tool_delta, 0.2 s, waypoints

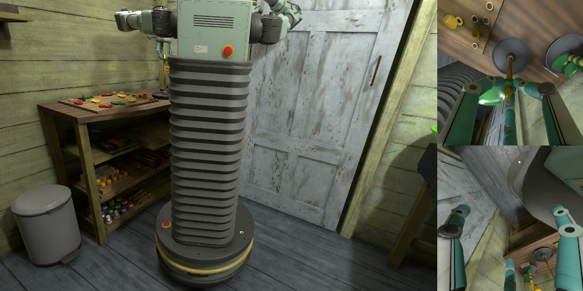R 136 -54 1229, 0 100 0, -100 0 8, 142, tips 0 -82 147, 71 41 147, -71 41 147. L -347 62 1550, 0 100 -2, -49 2 87, 20, tips 0 15 146, 17 -10 146, -17 -10 146. Base. Camera 1117, 2 39 92, 100 -6 0

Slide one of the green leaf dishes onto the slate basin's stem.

R500500500i500500500 L500500526500500500485t500492497i488506494m512505494 B500500500
